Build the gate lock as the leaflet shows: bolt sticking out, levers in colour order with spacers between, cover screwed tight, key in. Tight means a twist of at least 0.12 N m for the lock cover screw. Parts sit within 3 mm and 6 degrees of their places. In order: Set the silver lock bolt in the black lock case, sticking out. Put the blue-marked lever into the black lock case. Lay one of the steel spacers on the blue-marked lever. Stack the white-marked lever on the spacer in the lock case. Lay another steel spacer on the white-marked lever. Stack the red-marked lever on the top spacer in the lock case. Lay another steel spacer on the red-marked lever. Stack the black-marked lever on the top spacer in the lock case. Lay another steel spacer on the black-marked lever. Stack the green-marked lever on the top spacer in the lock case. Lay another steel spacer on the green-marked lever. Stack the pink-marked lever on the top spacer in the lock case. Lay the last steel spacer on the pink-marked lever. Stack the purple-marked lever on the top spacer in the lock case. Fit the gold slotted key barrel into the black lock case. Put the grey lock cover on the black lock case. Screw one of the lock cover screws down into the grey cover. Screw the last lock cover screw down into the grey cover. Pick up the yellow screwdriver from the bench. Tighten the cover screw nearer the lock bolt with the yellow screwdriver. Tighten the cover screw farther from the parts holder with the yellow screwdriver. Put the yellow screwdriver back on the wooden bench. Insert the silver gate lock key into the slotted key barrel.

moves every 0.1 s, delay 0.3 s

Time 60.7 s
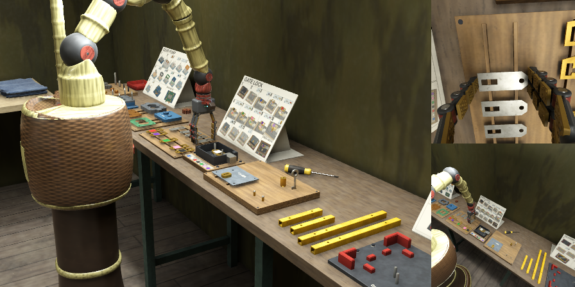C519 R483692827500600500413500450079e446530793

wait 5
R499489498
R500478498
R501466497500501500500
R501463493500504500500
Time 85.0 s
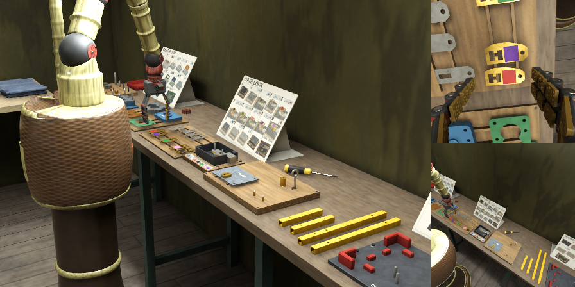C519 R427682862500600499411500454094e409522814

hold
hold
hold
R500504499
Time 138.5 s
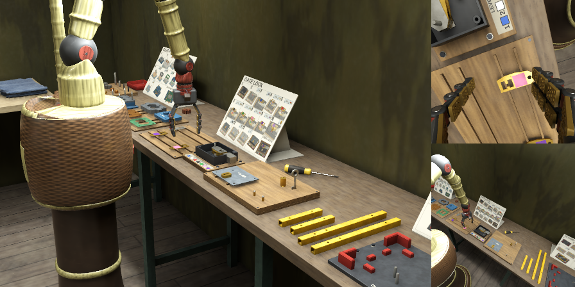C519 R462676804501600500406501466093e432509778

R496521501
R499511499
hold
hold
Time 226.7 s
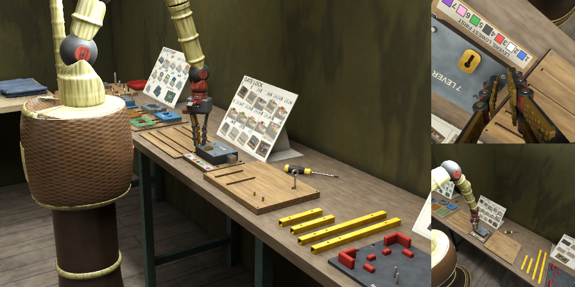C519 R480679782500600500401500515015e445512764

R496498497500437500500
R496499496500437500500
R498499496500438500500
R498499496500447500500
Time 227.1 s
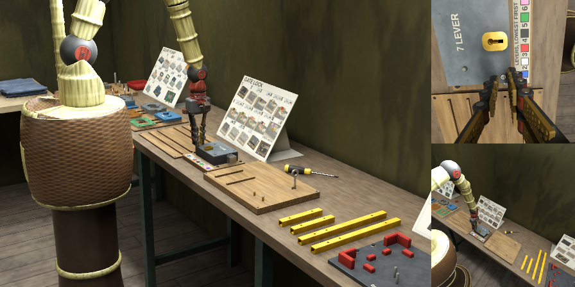C519 R479679781500600500426500433015e444511764

R499500497500460500485
R499501497500478500500
hold
hold
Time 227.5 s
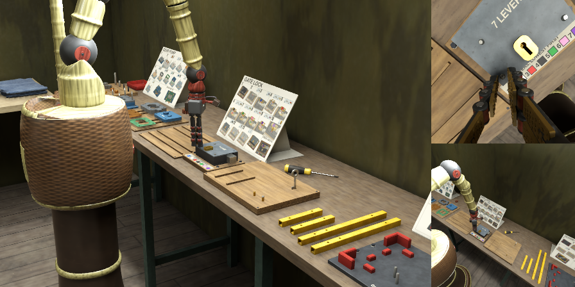C519 R478679780500600500490500400015e445511764

R499500499500500501500
hold
hold
hold
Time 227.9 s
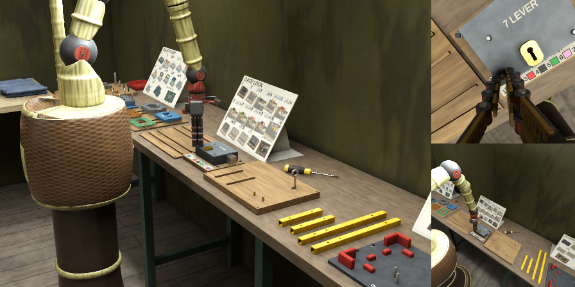C519 R478679780500600500497500400009e445512764

hold
hold
R499500499500514500500
R500500500500529500500
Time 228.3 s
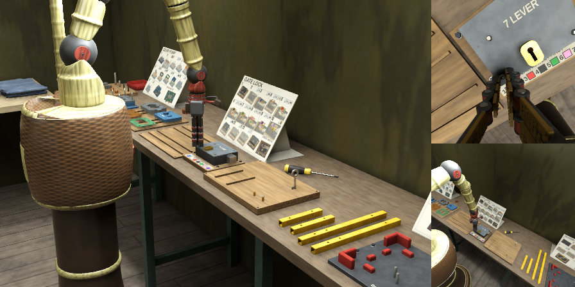C519 R478679780500600500498500400008e445512764

R500500501500546500500
R501500502500557499500
R501500501500563499500
R502499501500564500500
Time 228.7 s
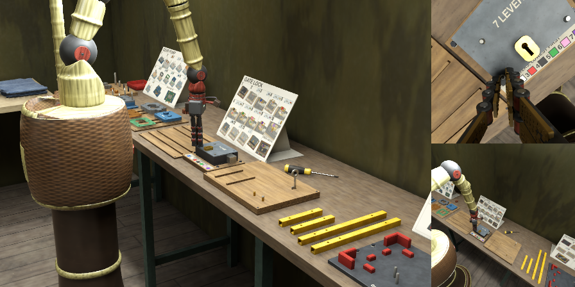C519 R479679780499600500464500407008e445512764

R503499500501565500500
R503499500500565500500
R503499499500564500500
R503499498500564500500
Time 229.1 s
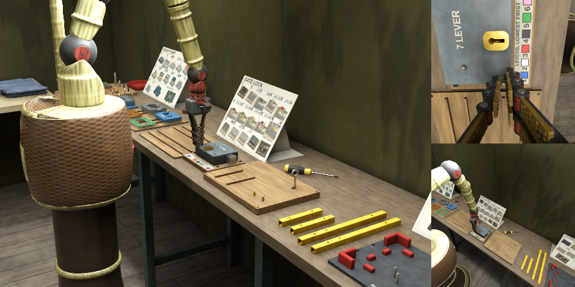C519 R480679781500600500405500468008e445512764

R503499497500564500500
R503499497500564500500
R502499496499563500500
R501499495499563500500
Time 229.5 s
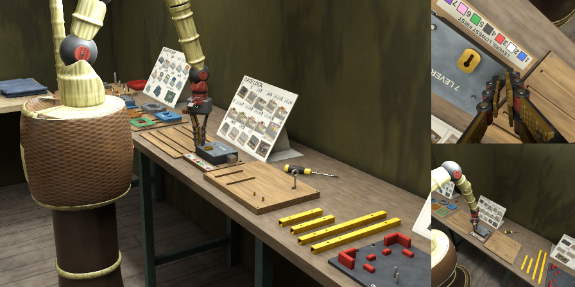C519 R481679781500600500416500554008e446512764

R501499495500563500500
R500499495500564500500
R499499495500564500500
R498499495499564500500
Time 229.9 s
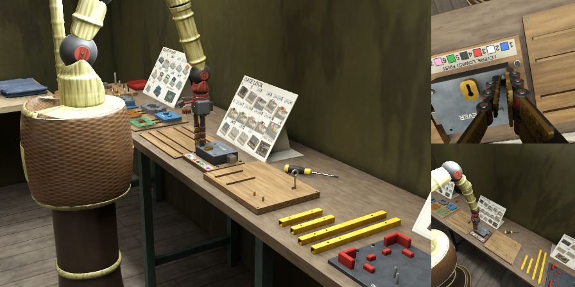C519 R482679780500600500477500597008e446513764

R498499496499564500500
R497499496500563500500
R497499497500563500500
R496499497500564500500
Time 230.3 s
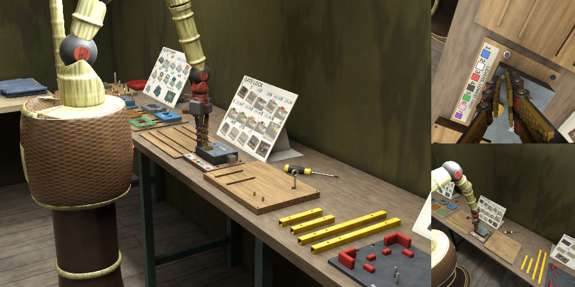C519 R481679779500600500569500572008e446512763

R496500499500564500500
R496500500500562500500
R497500500500552500500
R498500500500540500510
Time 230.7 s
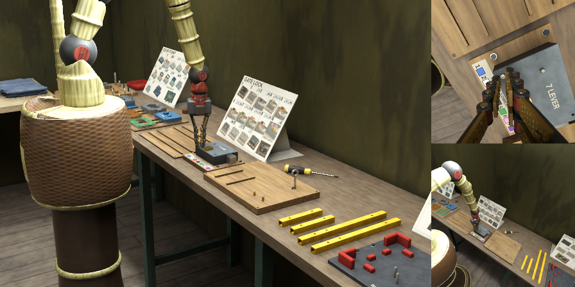C519 R480679778500600500600500492008e446512762

R499500500500523500508
hold
hold
hold
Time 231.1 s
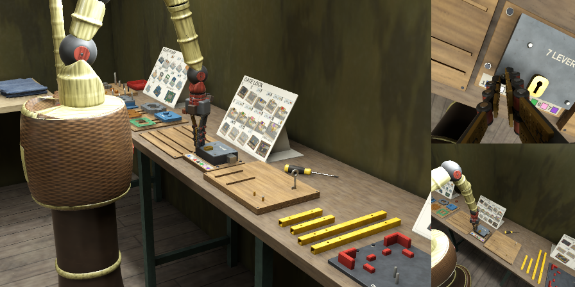C519 R479679778500600500579500439008e446512763

R499500499
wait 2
R499494499
R500487498500499500505
R502481495500496499500
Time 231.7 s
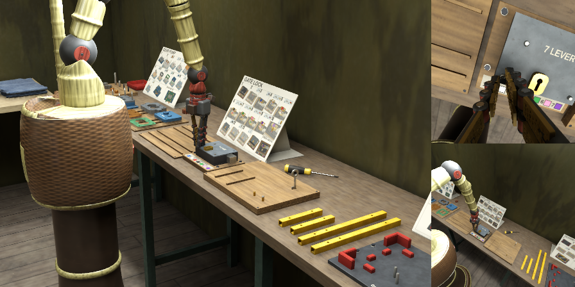C519 R479679778500600500578500438014e446512763

R503480489500491500500
R508486480500482500500
R513493472500473500500
R519499462500464500500
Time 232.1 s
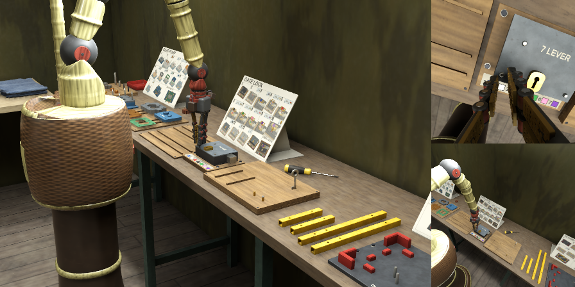C519 R480675778500600500579500439015e444509761

R522500455500458500500
R524500450500453500500
R523500449500450500500
R524499448500449499500
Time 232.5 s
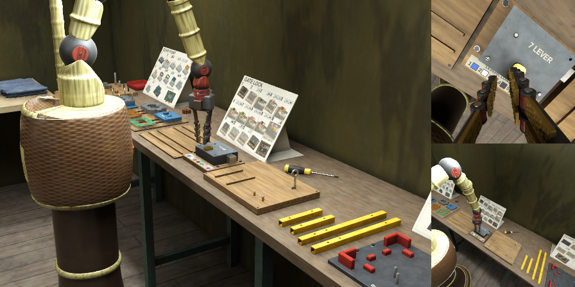C519 R486672766500600500597500477020e446507751

R525499447499448499500
R526499446499447499500
R527500446499447499500
R527500446499447499500
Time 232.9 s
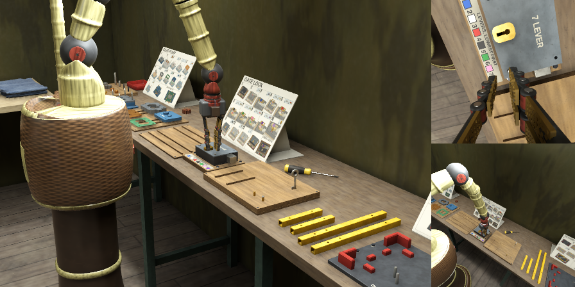C519 R495673748500600501593500536020e450508741

R526500446499447500500
R526500446499446500500
R527499445499445499500
R526500445499444499500
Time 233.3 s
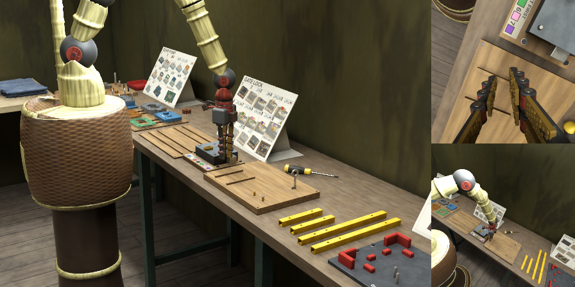C519 R507673723500600501536499593020e456513724

R527499444499444499500
R526500445499445499500
R527499446499445499500
R525499450499449499500
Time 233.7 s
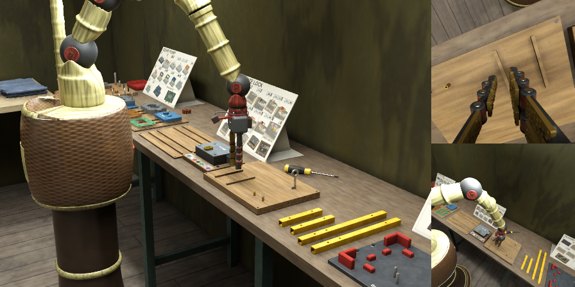C519 R519674701500600501461499592020e461519711

R522499455499454499500
R518501463499462499500
R513506472499470499500
R509510482499479499500
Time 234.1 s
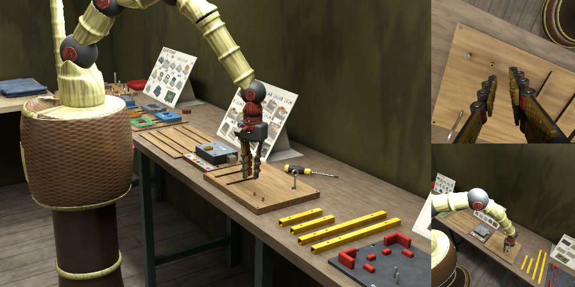C519 R530674679500600501409499543020e464526700

R504515491499488500500
R501512497
hold
R499499501500500499500
